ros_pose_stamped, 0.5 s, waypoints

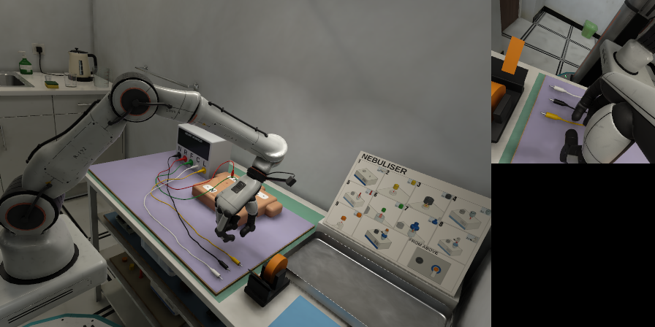R 486 -310 866, 6 -13 -99, -96 27 -10, 7, tips 24 46 154, 25 87 156, 9 62 105, -14 57 94, -31 55 84. Base. Camera -98 -721 1424, 74 54 -39, 64 -75 16
pose: {position: {x: 0.4856, y: -0.3102, z: 0.8656}, orientation: {x: 0.600, y: -0.796, z: 0.071, w: 0.015}}
gripper: {position: 0.0072}
thumb: {thumb_x: 0.0240, thumb_y: 0.0460, thumb_z: 0.1542}
index: {index_x: 0.0250, index_y: 0.0872, index_z: 0.1565}
middle: {middle_x: 0.0091, middle_y: 0.0619, middle_z: 0.1050}
ring: {ring_x: -0.0137, ring_y: 0.0569, ring_z: 0.0938}
little: {little_x: -0.0306, little_y: 0.0551, little_z: 0.0843}
base: {forward: 0.0000, left: 0.0000, turn_left: 0.000}

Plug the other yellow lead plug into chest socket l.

pose: {position: {x: 0.4567, y: -0.3357, z: 0.8338}, orientation: {x: 0.687, y: -0.708, z: 0.068, w: 0.148}}
gripper: {position: 0.0066}
thumb: {thumb_x: 0.0247, thumb_y: 0.0456, thumb_z: 0.1542}
index: {index_x: 0.0249, index_y: 0.0867, index_z: 0.1572}
middle: {middle_x: 0.0090, middle_y: 0.0614, middle_z: 0.1048}
ring: {ring_x: -0.0137, ring_y: 0.0569, ring_z: 0.0939}
little: {little_x: -0.0299, little_y: 0.0554, little_z: 0.0841}
base: {forward: 0.0002, left: 0.0001, turn_left: 0.000}
